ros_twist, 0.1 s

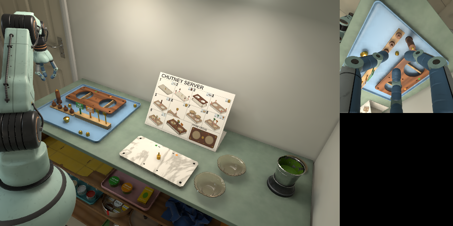R 435 461 206, -1 0 -100, 98 19 -1, 33, tips 0 -25 147, 21 12 147, -21 12 146. Base. Camera -316 -653 831, 74 36 -56, 48 -88 7

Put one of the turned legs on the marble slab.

twist: {linear: {x: 0.026, y: -0.003, z: -0.228}, angular: {x: 0.02, y: -0.05, z: 0.42}}
gripper: {position: 0.033}
thumb: {thumb_x: 0.000, thumb_y: 0.000, thumb_z: 0.000}
index: {index_x: 0.000, index_y: 0.000, index_z: 0.000}
middle: {middle_x: 0.000, middle_y: 0.000, middle_z: 0.000}
cmd_vel: {linear: {x: 0.000, y: 0.000}, angular: {z: 0.00}}
